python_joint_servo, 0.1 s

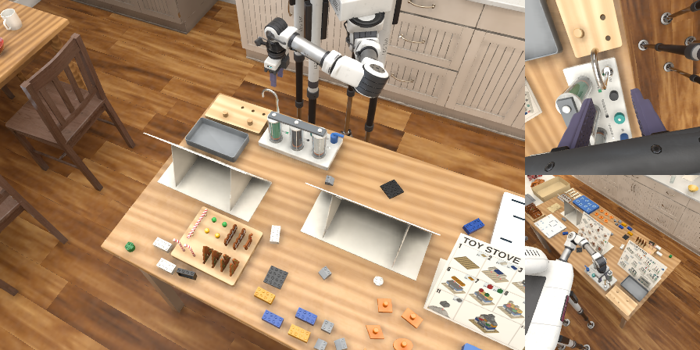R joints 12 105 68 123 66 97 -10, 315 -363 1097, -2 -4 -100, -77 64 -1, 47. Torso joints 661. Base. Camera 1521 -589 2249, -56 6 -82, 21 97 -8
arm.servo_j([0.208, 1.836, 1.188, 2.148, 1.149, 1.690, -0.177])
arm.gripper.move(0.047)
torso.move(0.661)
base.move(0.000, 0.000, 0.000)

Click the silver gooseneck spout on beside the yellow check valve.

arm.servo_j([0.218, 1.902, 1.087, 2.168, 1.035, 1.713, -0.253])
arm.gripper.move(0.079)
